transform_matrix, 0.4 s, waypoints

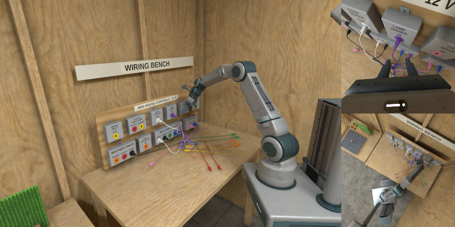R 477 -514 260, 52 -12 -85, -22 -98 1, 41. Base. Camera 445 765 658, 9 -95 -31, -100 -8 -5
matrix: 0.829 -0.215 0.517 0.477 -0.177 -0.977 -0.123 -0.514 0.531 0.011 -0.847 0.260; gripper: 0.041
base: 0.000 0.000 0.000

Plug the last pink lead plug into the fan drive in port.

matrix: 0.809 0.241 0.536 0.567 0.207 -0.970 0.125 -0.382 0.550 0.010 -0.835 0.258
